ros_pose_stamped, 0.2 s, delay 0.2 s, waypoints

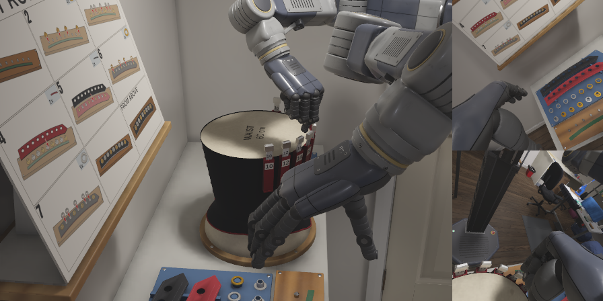R 445 -57 300, 0 0 -100, -79 61 0, 0, tips 21 44 80, 17 50 125, 6 44 74, -10 40 66, -22 39 60. L 429 393 363, 0 0 -100, -100 0 0, 96, tips 15 12 123, 21 -106 124, 4 -106 125, -13 -107 122, -28 -104 102. Base. Camera 445 861 728, 14 -87 -46, -99 -14 -5
right_pose: {position: {x: 0.4450, y: -0.0571, z: 0.3001}, orientation: {x: 0.440, y: -0.898, z: 0.001, w: 0.003}}
right_gripper: {position: 0.0000}
right_thumb: {thumb_x: 0.0213, thumb_y: 0.0443, thumb_z: 0.0803}
right_index: {index_x: 0.0169, index_y: 0.0497, index_z: 0.1251}
right_middle: {middle_x: 0.0060, middle_y: 0.0437, middle_z: 0.0741}
right_ring: {ring_x: -0.0098, ring_y: 0.0404, ring_z: 0.0660}
right_little: {little_x: -0.0221, little_y: 0.0387, little_z: 0.0597}
left_pose: {position: {x: 0.4288, y: 0.3935, z: 0.3625}, orientation: {x: 0.707, y: -0.707, z: -0.001, w: 0.000}}
left_gripper: {position: 0.0960}
left_thumb: {thumb_x: 0.0150, thumb_y: 0.0120, thumb_z: 0.1231}
left_index: {index_x: 0.0211, index_y: -0.1057, index_z: 0.1242}
left_middle: {middle_x: 0.0040, middle_y: -0.1062, middle_z: 0.1253}
left_ring: {ring_x: -0.0126, ring_y: -0.1069, ring_z: 0.1215}
left_little: {little_x: -0.0282, little_y: -0.1044, little_z: 0.1022}
base: {forward: 0.0000, left: 0.0000, turn_left: 0.000}

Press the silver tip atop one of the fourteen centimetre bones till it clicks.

right_pose: {position: {x: 0.4509, y: -0.0547, z: 0.2761}, orientation: {x: 0.433, y: -0.902, z: 0.000, w: 0.001}}
right_thumb: {thumb_x: 0.0213, thumb_y: 0.0445, thumb_z: 0.0804}
right_index: {index_x: 0.0169, index_y: 0.0485, index_z: 0.1250}
right_middle: {middle_x: 0.0060, middle_y: 0.0437, middle_z: 0.0740}
right_ring: {ring_x: -0.0094, ring_y: 0.0397, ring_z: 0.0668}
right_little: {little_x: -0.0226, little_y: 0.0390, little_z: 0.0605}
left_pose: {position: {x: 0.4302, y: 0.3938, z: 0.3623}, orientation: {x: 0.707, y: -0.707, z: -0.001, w: 0.000}}
base: {forward: 0.0005, left: -0.0004, turn_left: 0.001}
